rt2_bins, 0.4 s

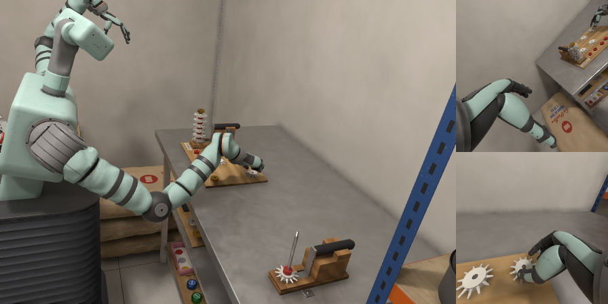R 742 -131 43, 39 52 -76, 80 -60 0, 19, tips 12 17 105, 13 62 106, 6 36 62. L 331 454 374, 0 0 -100, -100 0 0, 81, tips 13 10 103, 18 -89 104, 3 -89 105. Base. Camera 175 -1086 619, 39 82 -43, 92 -38 11

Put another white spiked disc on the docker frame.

0 129 130 114 128 128 128 193 128 128 128 128 128 128 128 128 128 128 128 128 128 128 128 0 128 128 128 128 128 128 128 128 128 128 128 128
